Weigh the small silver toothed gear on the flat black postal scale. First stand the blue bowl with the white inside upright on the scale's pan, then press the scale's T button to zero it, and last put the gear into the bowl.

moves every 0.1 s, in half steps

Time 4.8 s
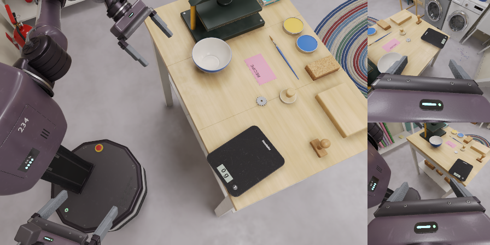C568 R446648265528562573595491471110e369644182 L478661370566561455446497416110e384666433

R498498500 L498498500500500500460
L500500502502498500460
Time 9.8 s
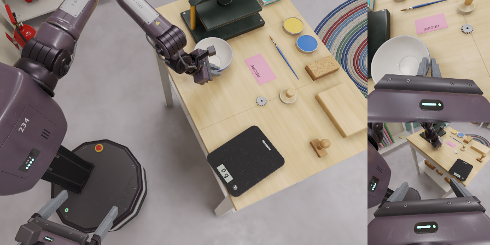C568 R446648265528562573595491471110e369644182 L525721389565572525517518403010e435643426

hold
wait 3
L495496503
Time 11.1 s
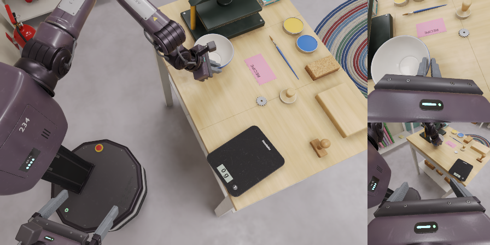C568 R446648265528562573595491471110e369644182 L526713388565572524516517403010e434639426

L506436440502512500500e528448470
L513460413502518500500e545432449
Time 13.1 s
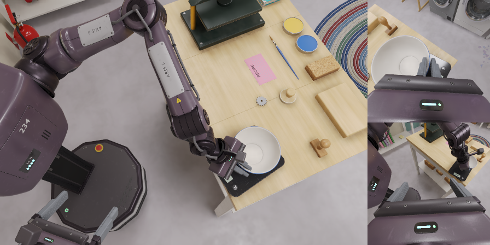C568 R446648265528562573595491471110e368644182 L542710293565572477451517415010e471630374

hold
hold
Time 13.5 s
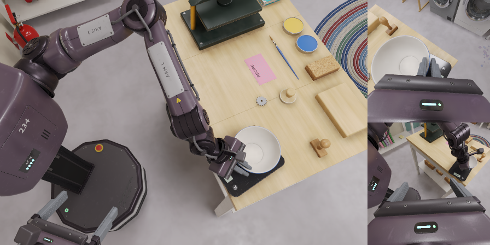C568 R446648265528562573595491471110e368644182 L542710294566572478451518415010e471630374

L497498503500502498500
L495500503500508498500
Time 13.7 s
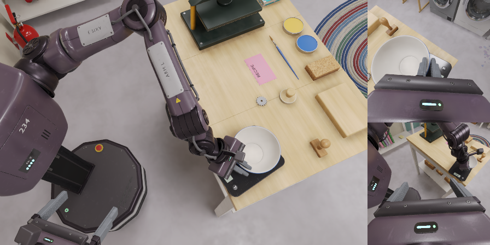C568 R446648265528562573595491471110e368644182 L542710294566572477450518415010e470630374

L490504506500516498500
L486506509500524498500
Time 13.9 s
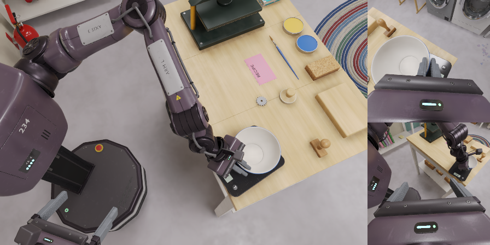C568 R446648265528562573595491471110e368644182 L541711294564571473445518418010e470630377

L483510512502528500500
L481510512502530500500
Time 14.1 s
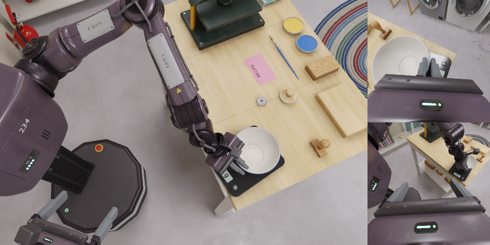C568 R446648265528562573595491471110e368644182 L540712295561572466437518425010e469631382

L483510510500528498500e491502527
L486508507500520498500e492494515
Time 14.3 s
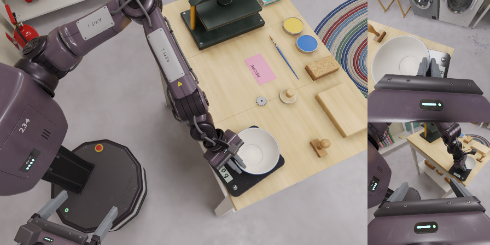C568 R446648265528562573595491471110e368644182 L538714296557572459429518432010e468631386

L490508506500512498500e498496501
L495512503
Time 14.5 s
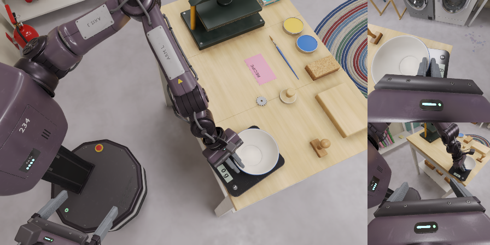C568 R446648265528562573595491471110e368644182 L537715297555572457425518436010e467631387

L498510501
hold
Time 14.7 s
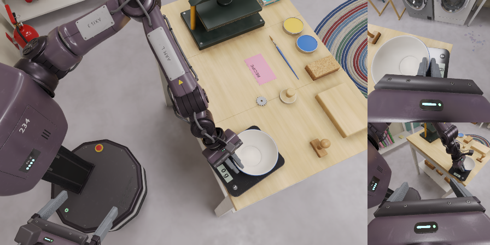C568 R446648265528562573595491471110e369644182 L537716296555571456425518436010e467631386

L497500503502500500500
hold
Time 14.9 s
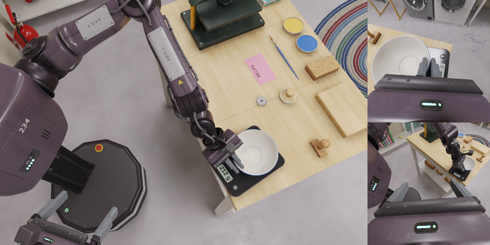C568 R446648265528562573595491471110e369644182 L537716296555571456425518437010e467631386

hold
L498500501500500500532
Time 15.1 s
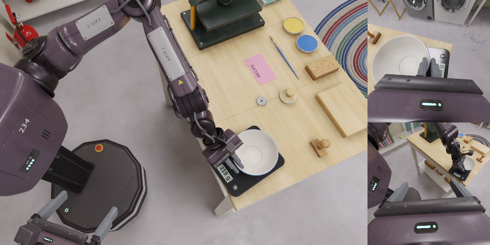C568 R446648265528562573595491471110e369644182 L537716296555572456425519437010e467631386

hold
hold
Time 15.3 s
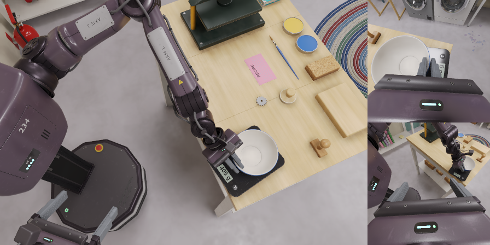C568 R446648265528562573595491471110e369644182 L537716296555571456425518437010e467631387

hold
hold
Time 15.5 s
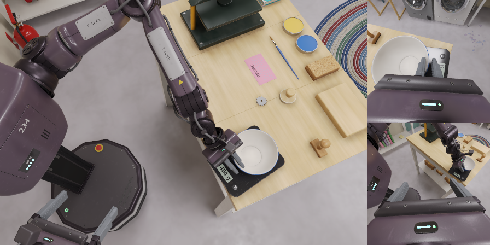C568 R446648265528562573595491471110e369644182 L537717297554571456425518437023e467631386

hold
L498498501
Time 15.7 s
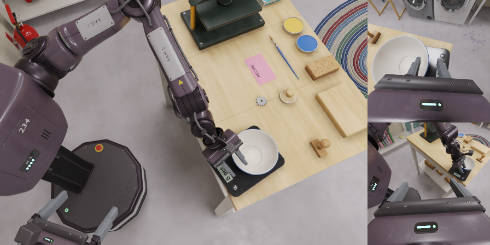C568 R446648265528562573595491471110e369644182 L537717296554572456425518437042e467631386

hold
L495492505
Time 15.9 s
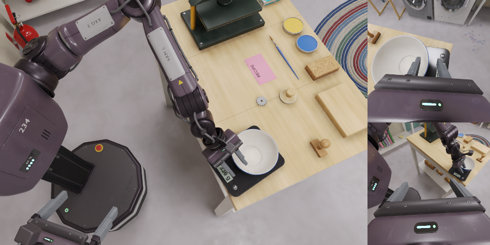C568 R446648265528562573595491471110e369644182 L537717297554572456425518437042e467631386

L487482511
L476466523500498500500
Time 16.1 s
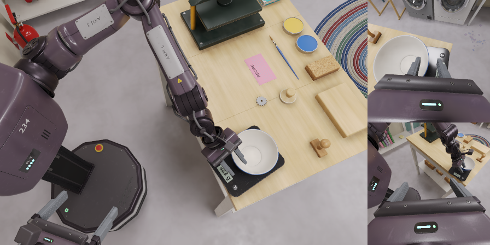C568 R446648265528562573595491471110e369644182 L536715298554572456425518437042e466630388

L468452538500496502500
L478452556498488501524
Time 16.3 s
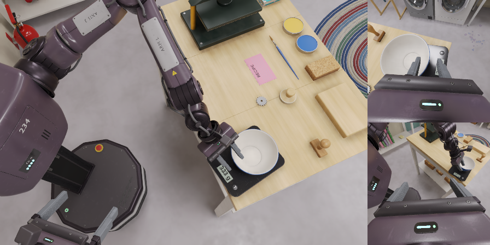C568 R446648265528562573595491471110e369644182 L532710301555572457426518435042e463628393

L501466572496476501500e471490542
L520480579493470502500e476490529
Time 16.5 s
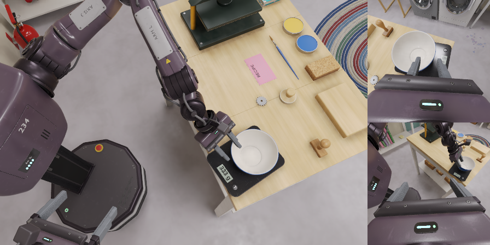C568 R446648265528562573595491472110e368644182 L532706309558571461432517429042e459627399

L528486579493468504500e482498524
L531492577495466503500e486506523
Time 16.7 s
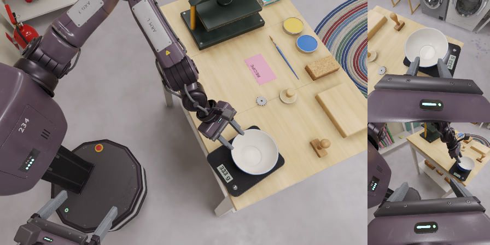C568 R446648265528562573595491471110e369644182 L536704318561571466441513421053e457627402

L530496579495466503500
L528500579493468502500
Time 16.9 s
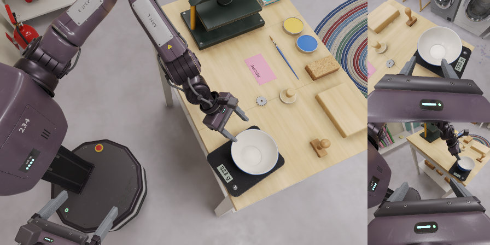C568 R446648265528562573595491471110e369644182 L539704327565571473452511413066e455628405

L528504579493468502500
L528512579495466503500
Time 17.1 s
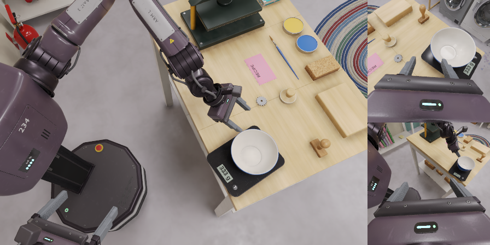C568 R446648265528562573595491471110e369644182 L543705336567571479463508408066e453629408

L528518579495466503500
L528522579495468503500
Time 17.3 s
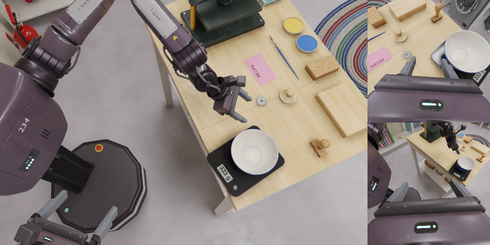C568 R446648265528562573595491471110e369644182 L546707345568572486475505403066e453630409

L526526578493468502500e502520507
L526528572494468501500e508520500
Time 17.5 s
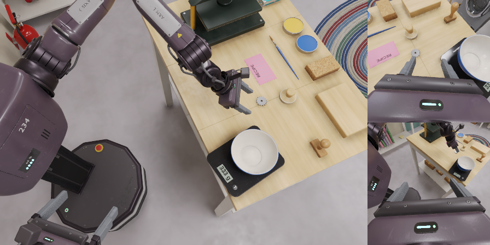C568 R446648265528562573595491471110e369644182 L549710353568573493487502401066e453633410

L528532564496472501500
L524534545498482501500
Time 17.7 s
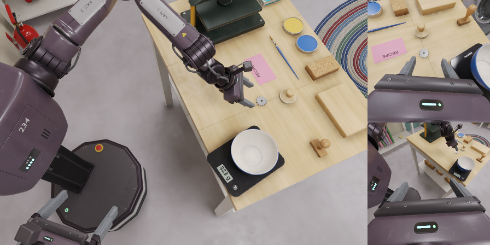C568 R446648265528562573595491471110e369644182 L553714361568573499498500400066e454634409

L516530518e520496476
L509520504500498500500e519488474
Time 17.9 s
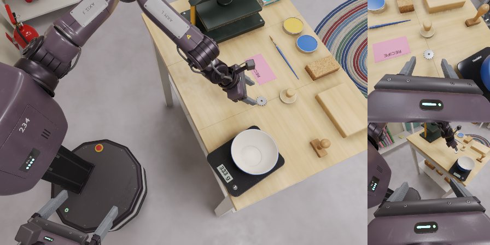C568 R446648265528562573595491471110e369644182 L555718364568573501501500400066e456634408

hold
hold
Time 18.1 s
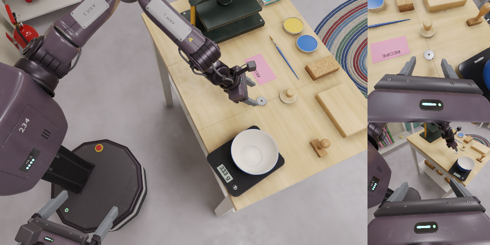C568 R446648265528562573595491471110e368644182 L556719364568573501502500400066e456633406

hold
hold
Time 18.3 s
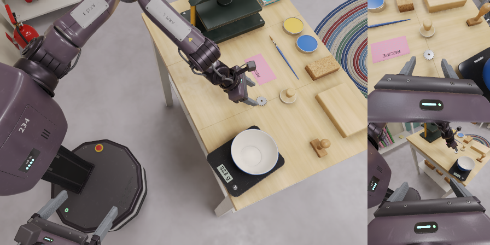C568 R446648265528562573595491471110e368644182 L556719364568573501502500400066e456633406

R509508504500506500460 L498498500
R525520506500512500460
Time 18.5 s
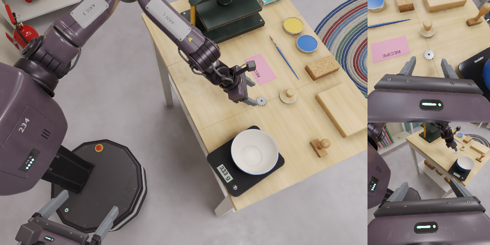C568 R447648265529562573595491470110e369645182 L556719364568573501502500400066e456633406

R543534510501518502460
R558546516501526502500
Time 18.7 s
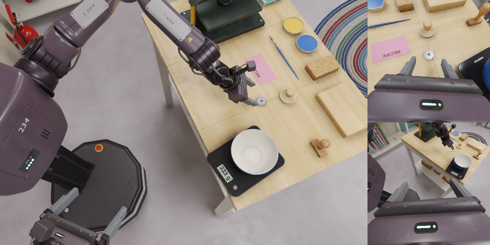C568 R452652267533562571593492463110e371646182 L556719363568573501502500400066e456633406

R568554518501532502500
R574556518501534502460
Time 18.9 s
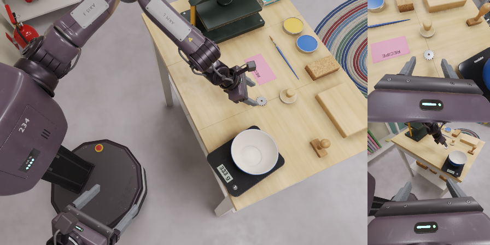C568 R460658269541562567588493453085e375647183 L556719363568573501502500400066e456633406

R576558516500534502460
R576558516500534502460
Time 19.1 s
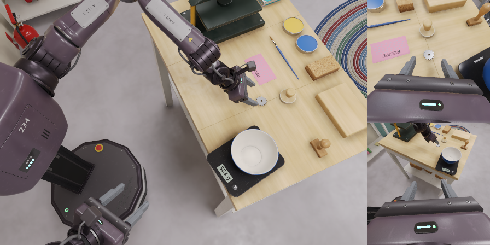C568 R468665271548563561581494442056e381649184 L556719363568573501502500400066e456633406

R574558516501536502460
R574560516501536502460
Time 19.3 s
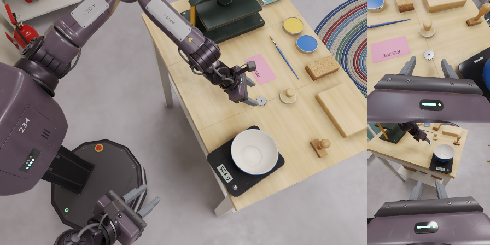C568 R477672273555563555573496432027e387650186 L556719364568573501502500400066e456633406

R574558516501536502500
R572558515501534502500
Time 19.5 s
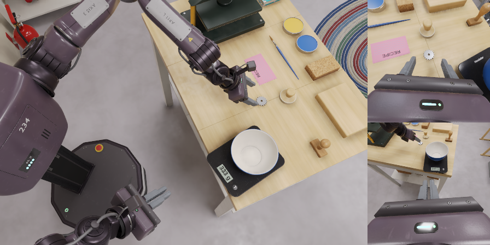C568 R486678275561564547563497422000e394652189 L556719364568573501502500400066e456633406

R572560515500534502500e565510538
R572560515500536502500
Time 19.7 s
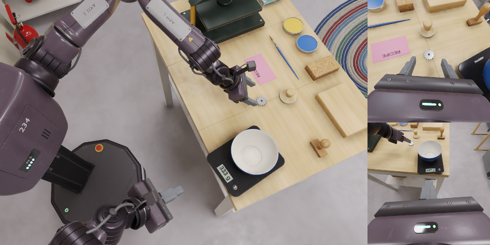C568 R494685276565565539553498415000e401654193 L556719364568573501502500400066e456633406

R574558516501536502500
R573558513501534502500
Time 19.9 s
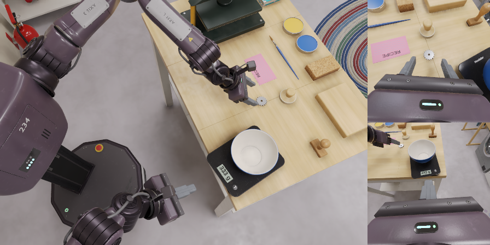C568 R503692278569565530541499409000e408655199 L556719364568573501502500400066e456633406

R573560513500534502500
R571562513500532502500
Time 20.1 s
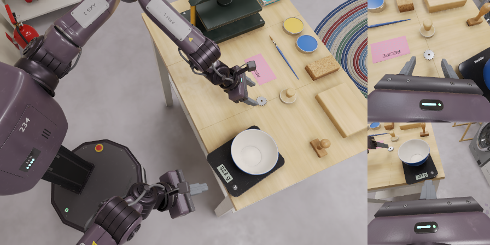C568 R511699280572566521529499404000e415657205 L556719364568573501502500400066e456633406

R561562513502524500500
R550558508500516500500
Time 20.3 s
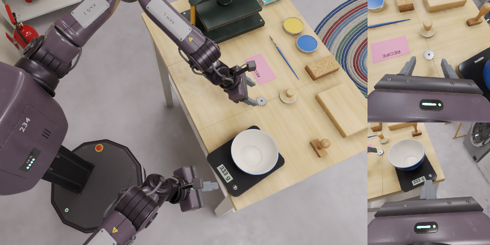C568 R519706282573567515520500402000e420660212 L556719364568573501502500400066e456633406

R534544502500508500500
R520530501
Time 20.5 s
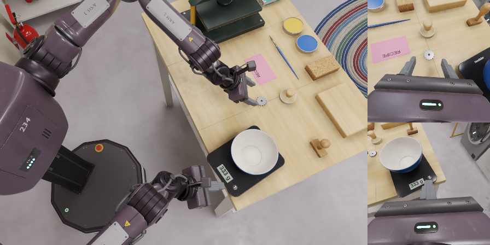C568 R523712282573567512516500401000e422662215 L556719364568573501502500400066e456633406

R508514500
hold
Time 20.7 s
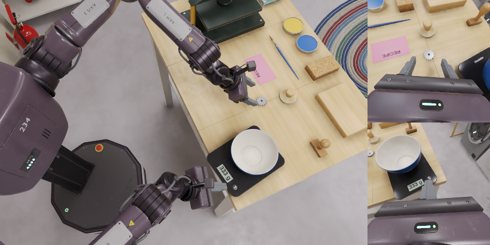C568 R524714282573567512516500401000e423663216 L556719364568573501502500400066e456633406

hold
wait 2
R494498499
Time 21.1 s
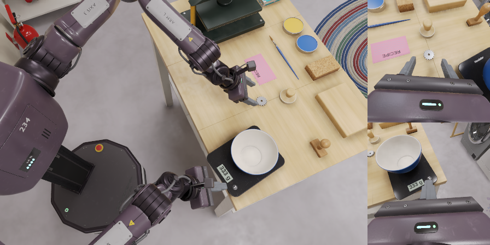C568 R524714283573567512516500401000e423663216 L556719364568573501502500400066e456633406

R494496499
hold
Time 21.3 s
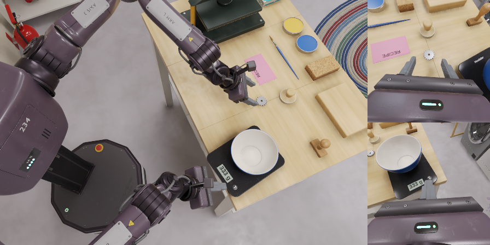C568 R524714283573567512516500401000e423663216 L556719364568573501502500400066e456633406

hold
hold
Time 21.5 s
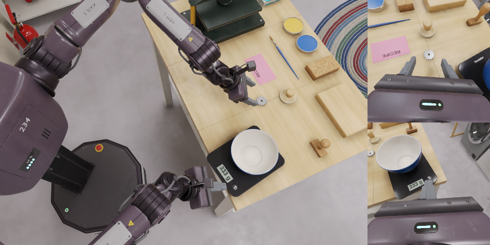C568 R524714283573567512516500401000e423663216 L556719364568573501502500400066e456633406

R508506500
R520516503
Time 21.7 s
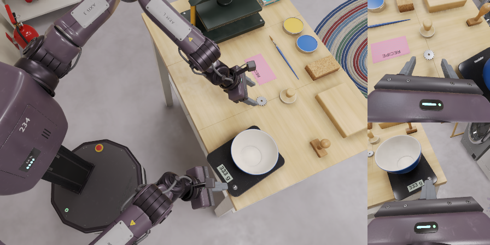C568 R526715283573567512516500401000e423663217 L556719364568573501502500400066e456633406

R530528505
R538532505
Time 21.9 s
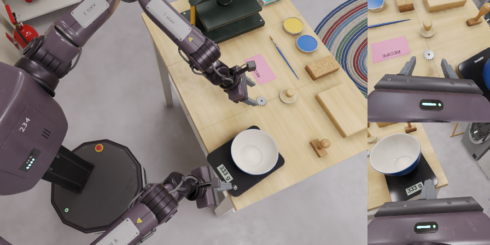C568 R530719284573567512516500401000e425664219 L556719364568573501502500400066e456633406

R536532505
R528528503
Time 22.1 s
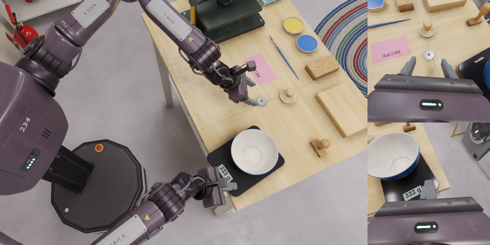C568 R534722284573567512516500401000e426666223 L556719364568573501502500400066e456633406

R516522502
R506516499
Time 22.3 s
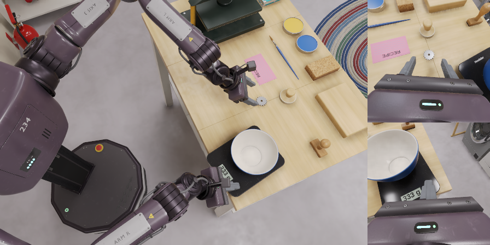C568 R536725284573567512516500401000e427667226 L556719364568573501502500400066e456633406

R500514498
R498514500
